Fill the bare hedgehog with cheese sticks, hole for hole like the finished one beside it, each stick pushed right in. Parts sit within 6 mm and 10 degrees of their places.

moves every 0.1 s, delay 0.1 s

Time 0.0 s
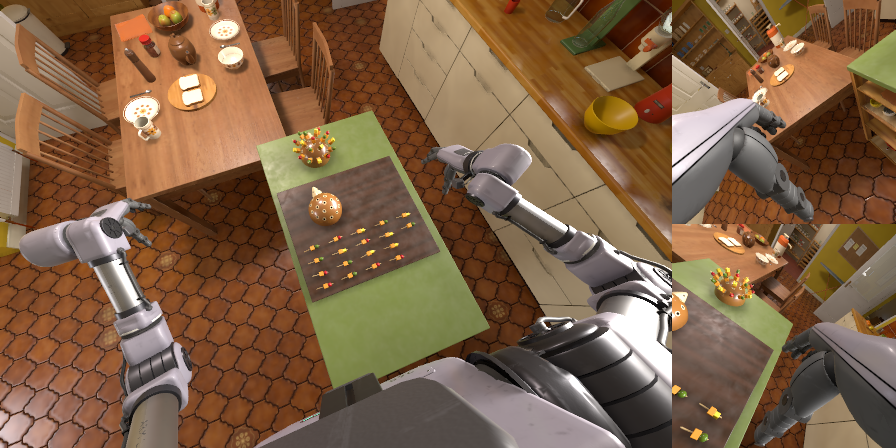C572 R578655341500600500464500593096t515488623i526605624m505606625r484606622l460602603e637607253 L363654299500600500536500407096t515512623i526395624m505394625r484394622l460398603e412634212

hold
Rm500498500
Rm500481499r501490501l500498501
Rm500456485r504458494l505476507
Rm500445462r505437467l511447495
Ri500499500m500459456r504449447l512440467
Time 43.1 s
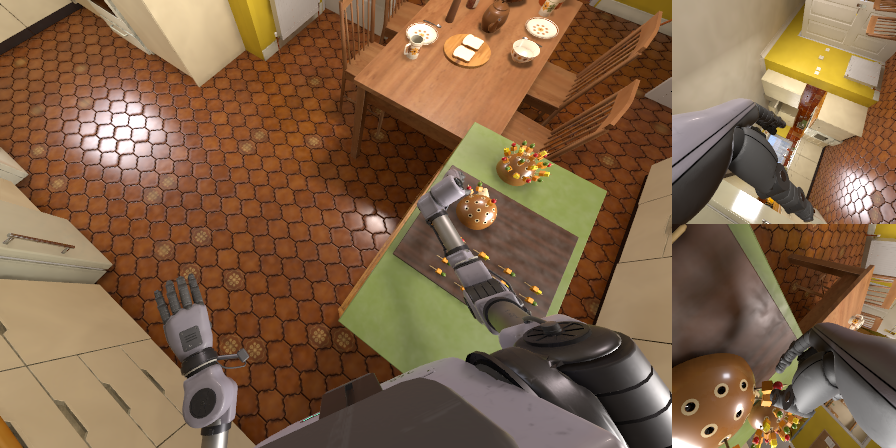C572 R618689346589545502471553580012t515528624i522565625m505543573r489541565l473538558e594646249 L412647251437560549499562422096t515512623i526395624m505394625r484394622l460398603e447626128

R490496490506511514500
R490497488506512515500
R491499487505512514500
R491500488504512514500
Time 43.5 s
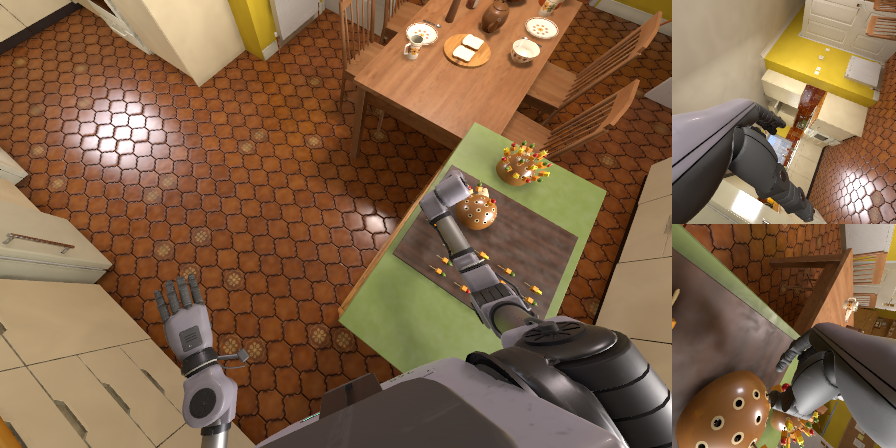C572 R613688341577563493476540589015t515525624i522567625m505543574r489540566l473538559e598645246 L412647251437561549499562422096t515512623i526395624m505394625r484394622l460398603e447626128

R491501487504512514500
R491501486504511514500
R491501485504511514500
R491500486504511514500
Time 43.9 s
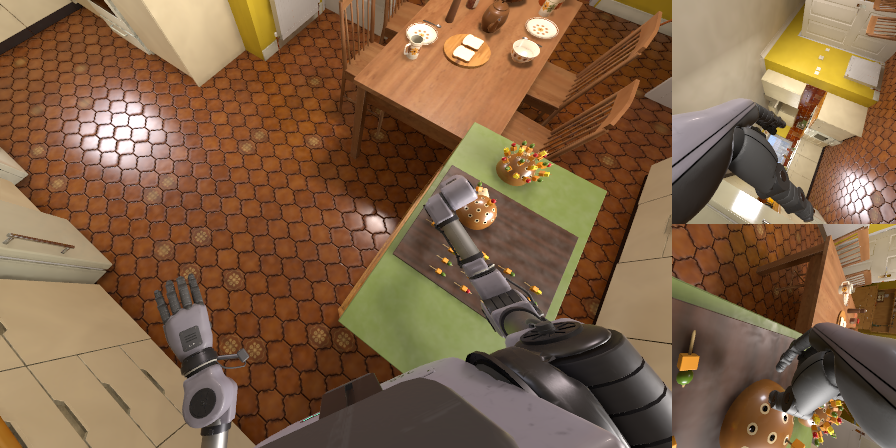C572 R609689335560579485485530594015t515525624i522567625m505543574r489540566l473538559e604643241 L412647251437561549499562422096t515512623i526395624m505394625r484394622l460398603e447626128

R491501486504511514500
R491501486504512514500
R492501486503511513500
R491501486504511514500
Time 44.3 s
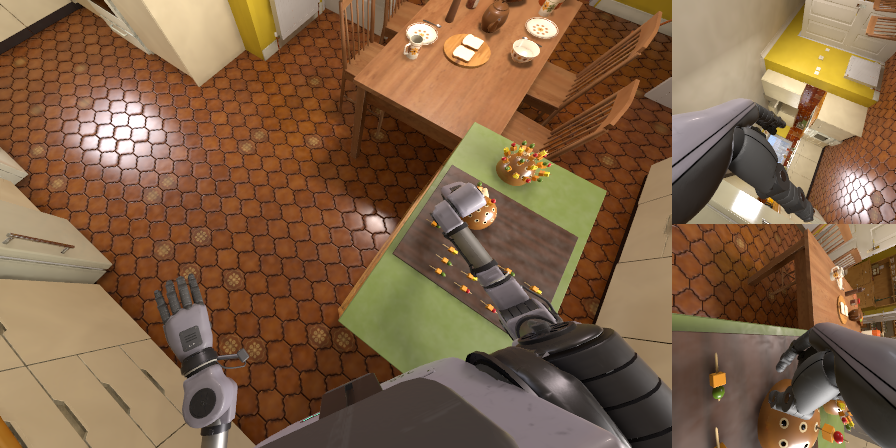C572 R604690328540590482496522598015t515525624i522567625m505543574r489540566l473538559e611639236 L412647251437561549499562422096t515512623i526395624m505394625r484394622l460398603e447626128

R491501486504511514500
R491501485504511514500
R491501486504511513500
R491501486504511514500
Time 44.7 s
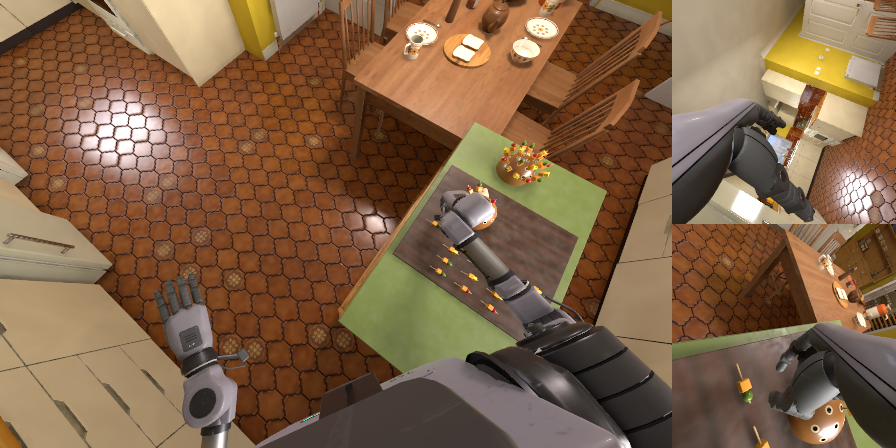C572 R599691322517597483509516598015t515525624i522567625m505543574r489540566l473538559e620633230 L412647251437561549499562422096t515512623i526395624m505394625r484394622l460398603e447626128

R490501486504511514500
R490501485505512514500
R490501484505512514500
R490501484504511514500
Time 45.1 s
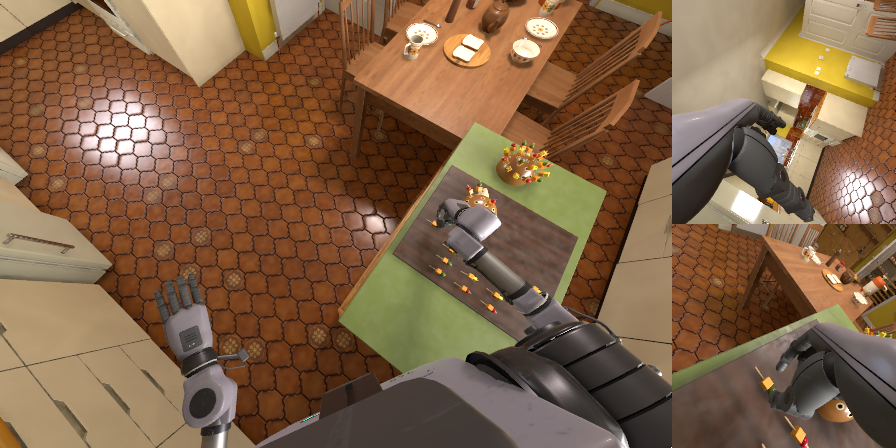C572 R593691316494599489523512597015t515525624i522567625m505543574r489540566l473538559e627626224 L412647251437561549499562422096t515512623i526395624m505394625r484394622l460398603e447626128

R489501484504512515500
R489501485504512515500
R490501485504512515500
R491501486505512514500
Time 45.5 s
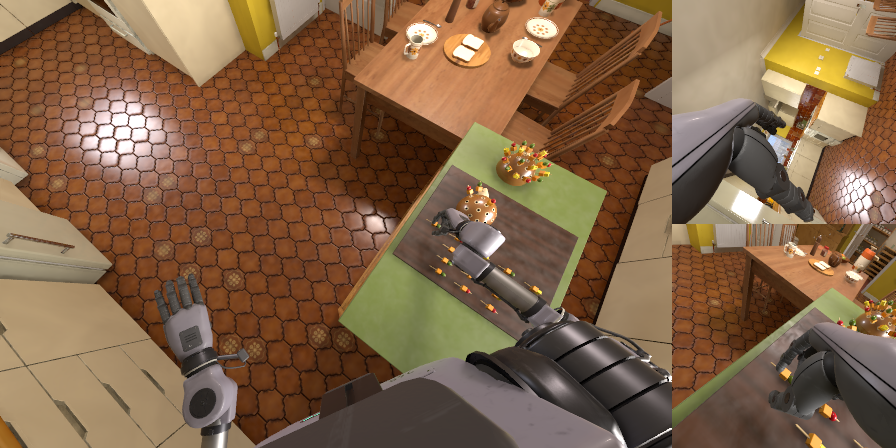C572 R588691309472596498537513592015t515525624i522567625m505543574r489540566l473538559e630620217 L412647251437561549499562422096t515512623i526395624m505394625r484394622l460398603e447626128

R491501486505512514500
R492502487505511513500
R495501490505509510500
R498500494503505506500
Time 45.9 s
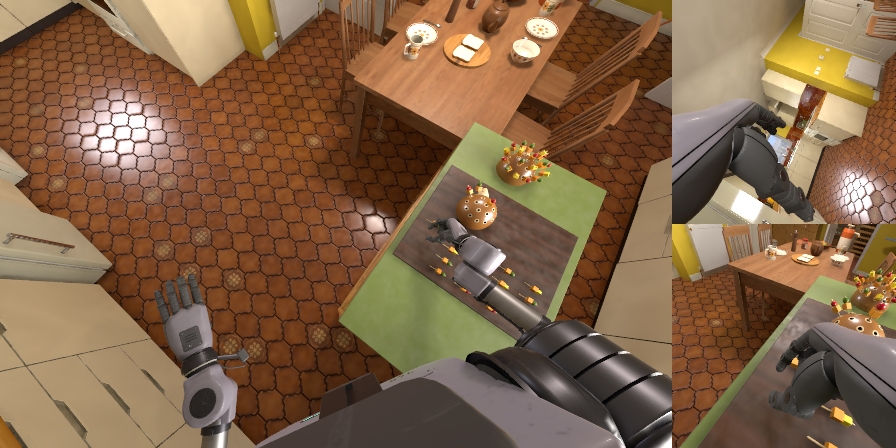C572 R584691305455589511549514586015t515525624i522567625m505543574r489540566l473538559e629619209 L412647251437561549499562422096t515512623i526395624m505394625r484394622l460398603e447626128

R499500498
hold
hold
B499500499
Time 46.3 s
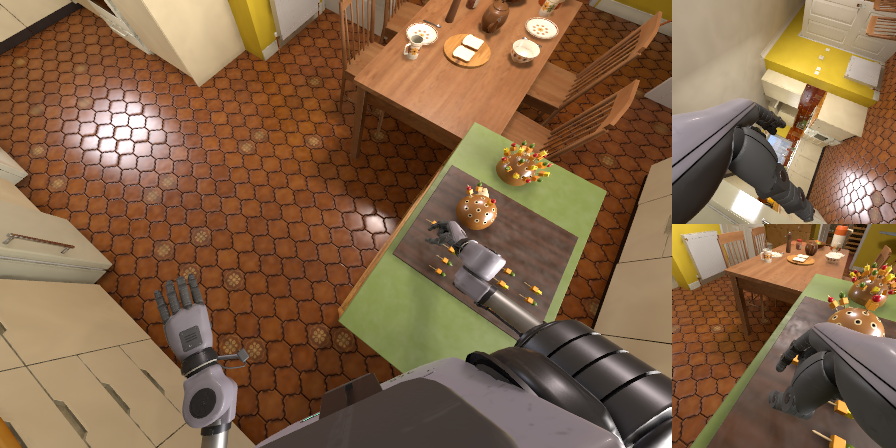C572 R584691304454588513550514585015t515525624i522567625m505543574r489540566l473538559e629619208 L412647251437560549499562422096t515512623i526395624m505394625r484394622l460398603e447626128

B493497489
B481493473
B469490456
B462488446
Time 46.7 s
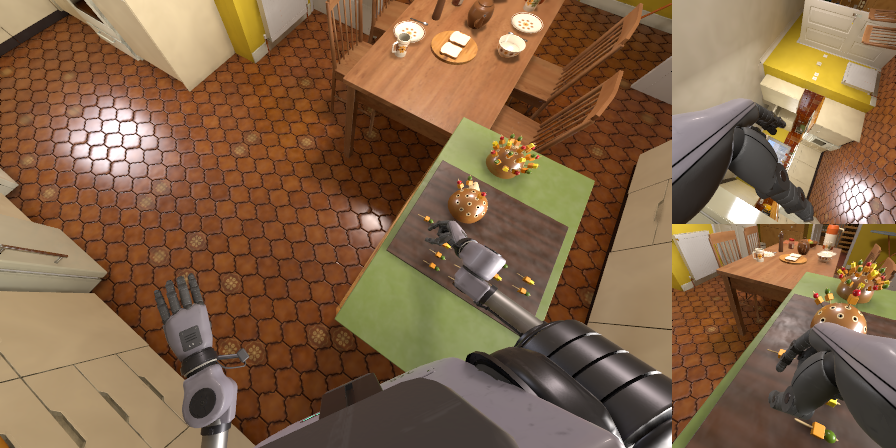C572 R595690296454588514553514584015t515525624i522567625m505543574r489540566l473538559e637618198 L421646248439561551497562422096t515512623i526395624m505394625r484394622l460398603e453625124

B461488443
B465489449
B474492463
B487496482
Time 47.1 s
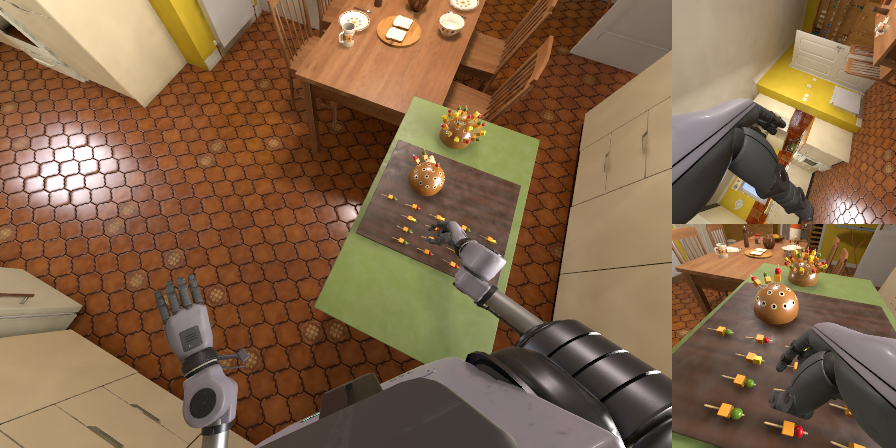C571 R584689301454588513551514585015t515525624i522567625m505543574r489540566l473538559e629616205 L412644249437561549498562421096t515512623i526395624m505394625r484394622l460398603e446623127

hold
hold
hold
hold
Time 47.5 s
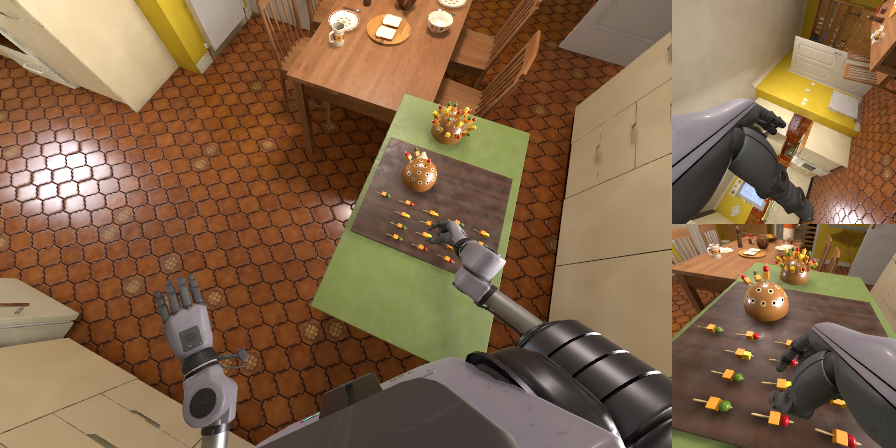C572 R586691304454588513550514586015t515525624i522567625m505543574r489540566l473538559e632618207 L414646249437560549499562422096t515512623i526395624m505394625r484394622l460398603e450625127

hold
hold
R506508502501502503500
R513515505502505506500
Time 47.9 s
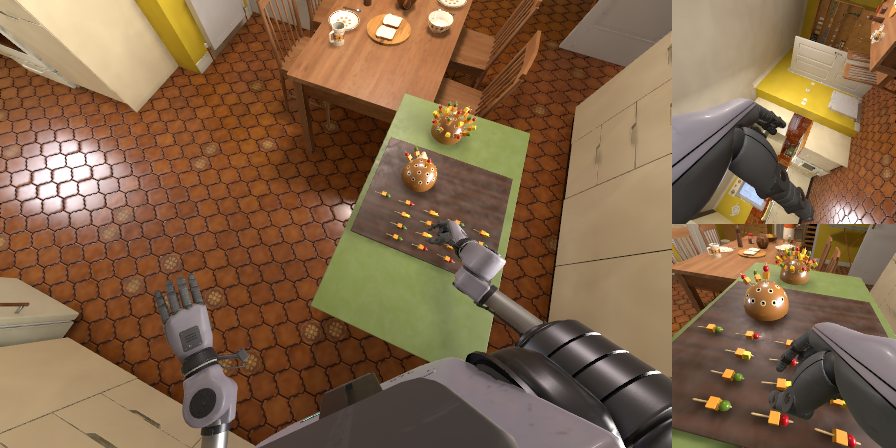C572 R587692304452587514551514585015t515525624i522567625m505543574r489540566l473538559e632618207 L414646249437560549499562422096t515512623i526395624m505394625r484394622l460398603e450625127

R515518506502506507500
R514517506502505506500
R509511503501503504500
hold
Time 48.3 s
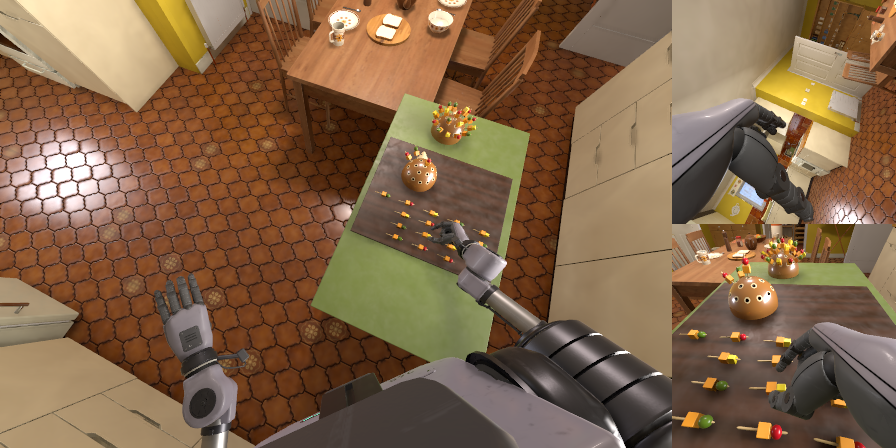C572 R592698306446582519555517582015t515525624i522567625m505543574r489540566l473538559e631619208 L414646249437561549499562422096t515512623i526395624m505394625r484394622l460398603e450625127

hold
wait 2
R497507501
R495514501
R493516501
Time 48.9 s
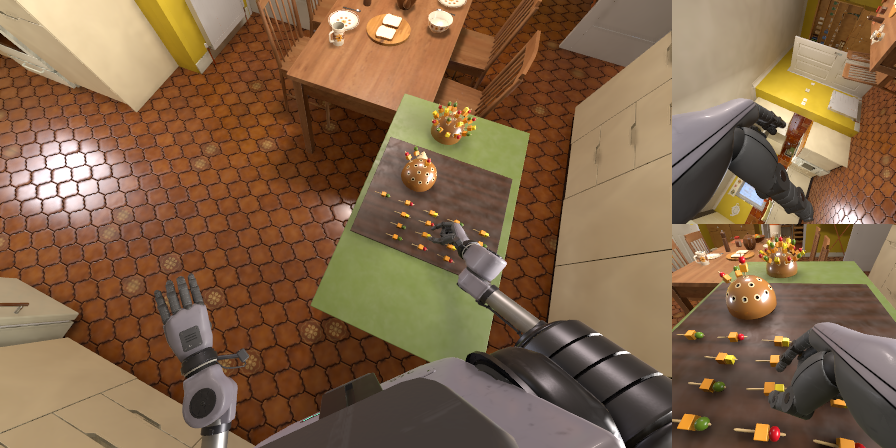C572 R592700307446582519555517582015t515525624i522567625m505543574r489540566l473538559e627623207 L414646250437561549499562422096t515512623i526395624m505394625r484394622l460398603e450625127

R495512502i500499500
R497507501t500503500i500496500
R499503500
R500502500i500496500
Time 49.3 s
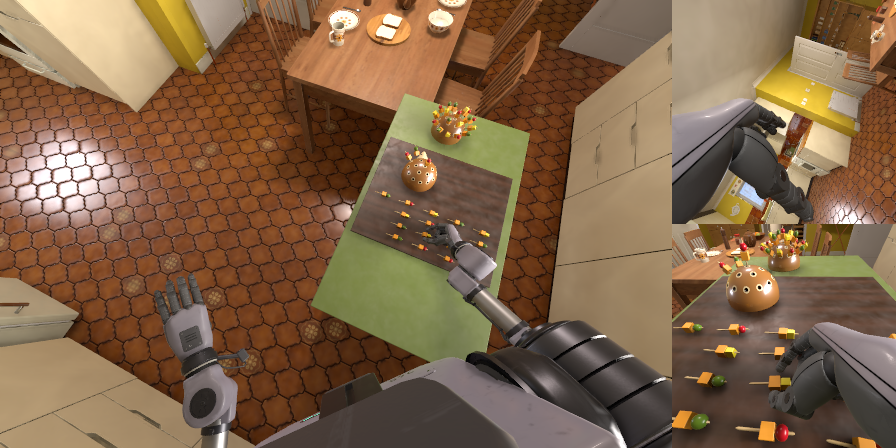C572 R590705307446582519555517582013t515527624i522565625m505543574r489540566l473538559e623627206 L414646250437560549499562422096t515512623i526395624m505394625r484394622l460398603e450625127

R500502500t500503500i500496500
Ri500496500
R500501500t500503501i500495500
Rt500503501i500495500
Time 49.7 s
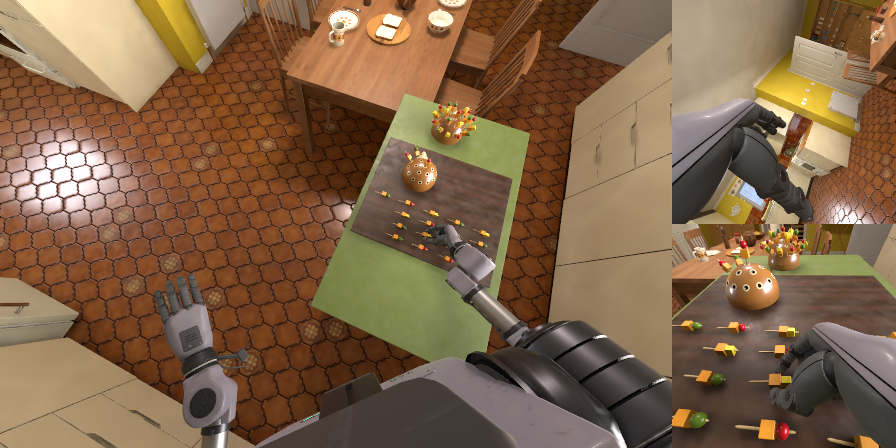C572 R590706307446582519555517582007t515530624i522560626m505543574r489540566l473538559e622628206 L414646249437560549499562422096t515512623i526395624m505394625r484394622l460398603e450625127

R500498500t500504500i500495500
R500495500t500507498i499494498m500500499
R500491501500500499500t501514495i499487494m500500497r500500497l500500497
R502485505500497496500t502519493i498482491
